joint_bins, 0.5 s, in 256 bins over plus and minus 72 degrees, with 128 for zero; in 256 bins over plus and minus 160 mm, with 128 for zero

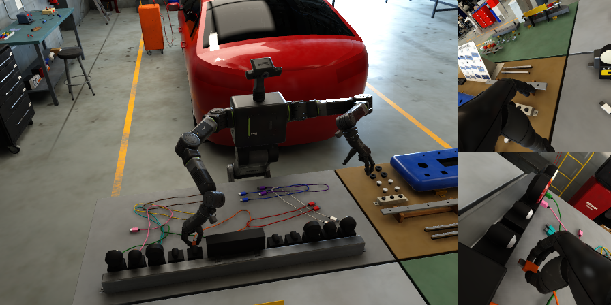R joints 99 35 -122 61 -107 79 -57, 612 -417 54, 13 1 -99, 1 -100 0, 12, tips 15 32 124, 24 60 125, 6 59 125, -10 42 56, -22 42 51. L joints 123 75 -108 122 -113 86 -93, 441 370 215, 8 -11 -99, -77 -64 0, 96, tips 15 12 123, 24 -105 124, 6 -106 125, -10 -40 66, -21 -39 60. Torso joints 303. Base. Camera 1669 -391 1191, -83 11 -55, 15 99 -3

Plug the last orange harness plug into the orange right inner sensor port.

126 125 129 121 129 127 124 0 127 127 129 128 127 127 128 128 128 128 128 128 128 128 128 128 128 128 128 128 128 128 255 128 128 128 128 128 128 128 128 128 128 128 128 128 128 128 128 128 128 128
